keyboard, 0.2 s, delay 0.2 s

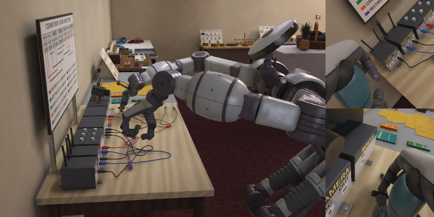R -265 660 2080, -35 94 -2, -9 -1 100, 0, tips 24 43 133, 27 68 135, 9 55 79. L -88 472 1125, 0 100 0, 96 0 -29, 8, tips 24 -38 133, 26 -79 136, 9 -54 93. Base. Camera 702, 0 30 95, 100 0 0

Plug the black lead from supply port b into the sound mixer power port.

R> d2 r19 s26 k1
